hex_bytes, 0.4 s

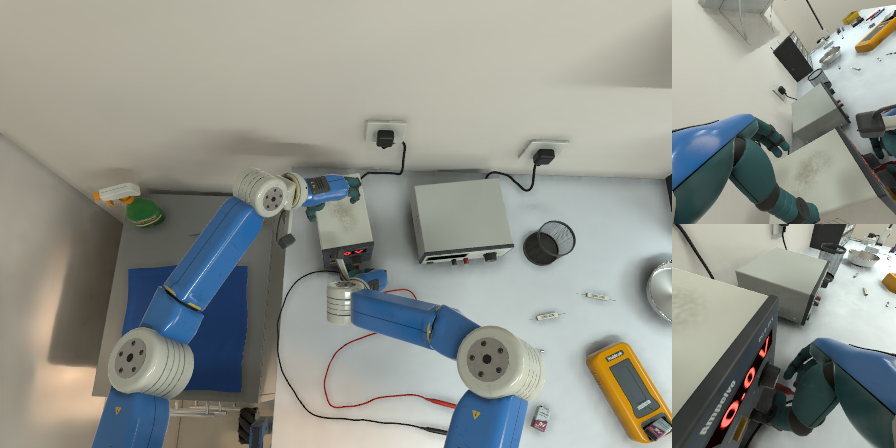R 43 1111 249, -34 84 41, 94 34 10, 12, tips 17 28 106, 17 66 108, 7 44 70. L -4 942 351, 15 99 7, -89 17 -41, 75, tips 17 10 121, 21 -80 125, 4 -80 125. Base. Camera 1893, -1 95 31, 100 1 0

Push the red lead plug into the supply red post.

74772946A800800800E328008008008008008008008008208037A837F80080080075B7D2731809800800800800800800800800800
